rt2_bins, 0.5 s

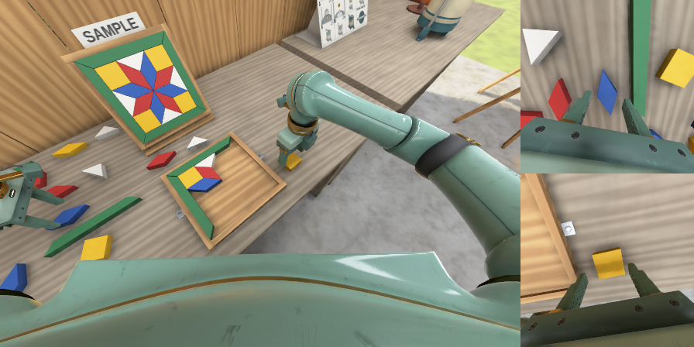R 439 -104 51, 0 1 -100, 65 -76 -1, 72. L 276 520 50, 0 0 -100, -94 -34 0, 56. Base. Camera 139 -1 485, 48 -1 -88, -2 -100 0

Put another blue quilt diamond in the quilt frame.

0 128 128 128 128 128 128 87 129 127 125 128 128 128 126 128 128 128
